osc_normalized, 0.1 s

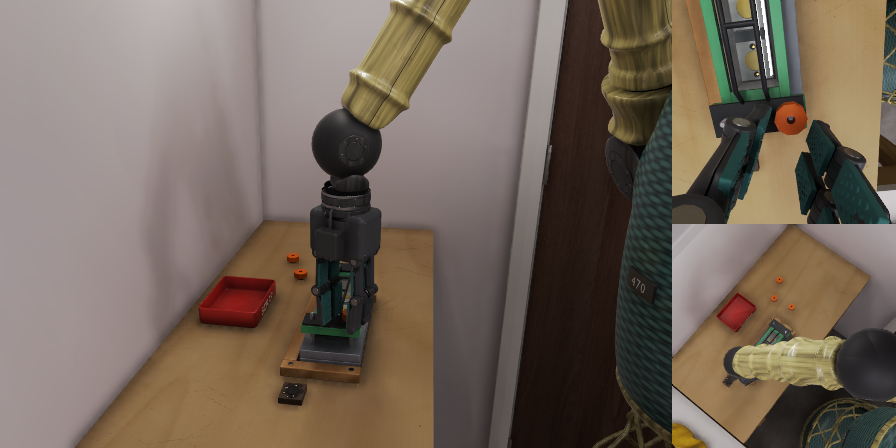R 579 -51 983, 0 0 -100, -82 57 0, 34. Camera 631 662 1364, -5 -94 -34, -100 5 1

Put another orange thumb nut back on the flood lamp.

[0.000, 0.000, 0.000, 0.000, 0.000, 0.000, 0.40]
